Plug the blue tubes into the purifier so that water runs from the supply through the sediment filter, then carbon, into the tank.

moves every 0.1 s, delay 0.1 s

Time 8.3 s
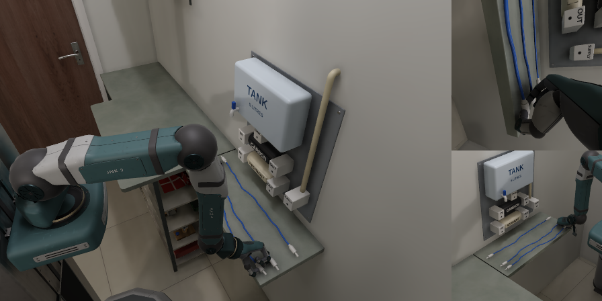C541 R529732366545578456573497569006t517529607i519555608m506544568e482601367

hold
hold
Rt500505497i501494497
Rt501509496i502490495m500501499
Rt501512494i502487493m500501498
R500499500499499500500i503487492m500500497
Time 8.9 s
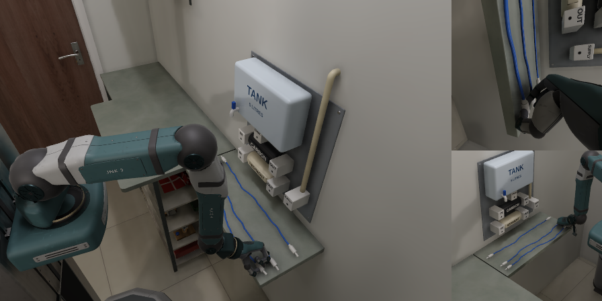C541 R529731366545578456573497569005t518531607i519556609m506544567e482601367

R501493504495496502500i502486491m500500497
R502485508491491504500m500501498
R504477517486484506500
R506472525482479507500m500500499
R508469530480475507500
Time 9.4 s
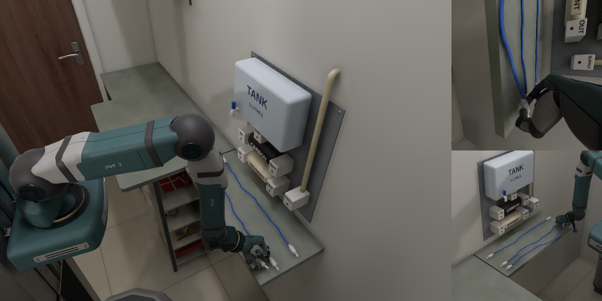C541 R531724371548573452559513579004t518531608i519556609m507545563e479590371

R509470532479473508500t500512491i503485490
R509472533479472508500t501514490i504483488
R510474533480471507500t501517488i504480486
R511477532480471507500t501519486i505478484
R513478530481471507500t501522484i505476482
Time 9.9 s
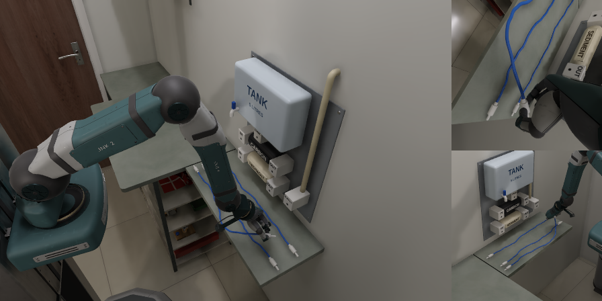C541 R537708389566561456506554584004t519532608i519556609m507545563e472576380

R515480528482472506500t501524482i506475479
R515483525484474506500
R513489518488479505500t501524481
R511494511492485504500
R506497505496492502500
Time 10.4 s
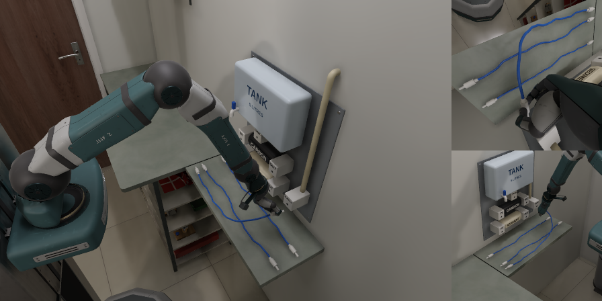C541 R544700400575558470470571564003t519532608i519556609m507545563e469574385

Rt500520484i505476482m500501499
Rt499516487i504479486m500501498
Rt499512490i504483489
Rt498509491i503486491
R500500500500500500500
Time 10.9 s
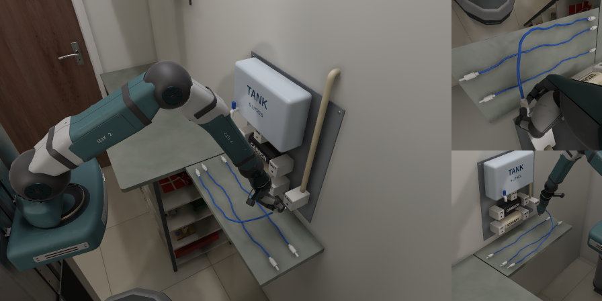C541 R545700401576559472467572561004t520532608i518556609m507546561e469574385

R500500500
Rm500500501
hold
hold
hold
hold
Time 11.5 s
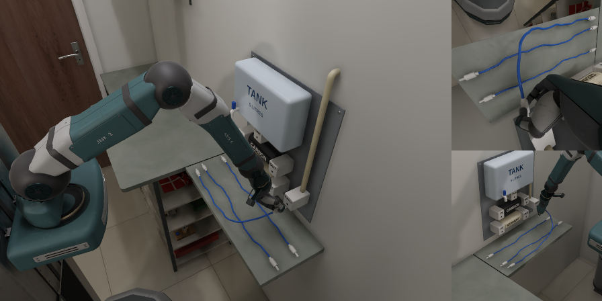C541 R545700401576558472467572561004t519532608i518556609m507546562e469574385

R501499502498496502500
R502499504495492504500
R503499505494491505500
R503498504495491504500
R501499503497494503500
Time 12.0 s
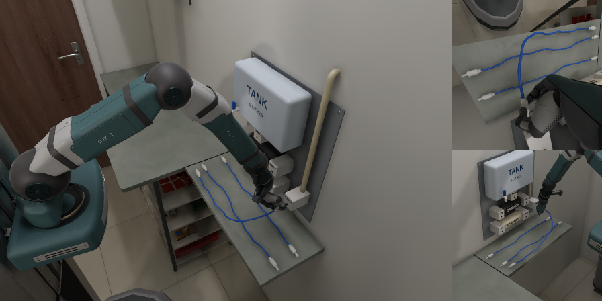C541 R546699403576561477456574551004t519532608i518556609m507546562e470575385

R500500501
R500500500500500500500
hold
hold
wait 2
R501499501t497510492m500499501
